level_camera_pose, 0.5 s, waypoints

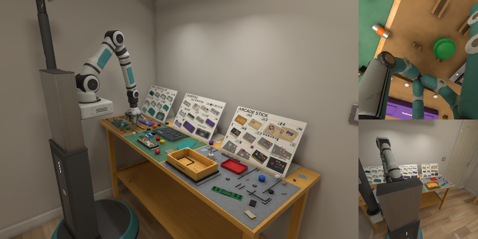R -347 580 1602, 0 100 0, -25 0 97, 9, tips 0 -12 133, 102 -33 138, 7 10 133, -8 10 133, -102 -33 138. Base. Camera 1465, 0 31 95, 100 -1 0
R413645651500600500475500597009t500500500i500500500m500500500r500500500l500500500 B500500500

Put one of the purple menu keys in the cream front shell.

R437639608500600500451500587000t500502498m499498498r501499498
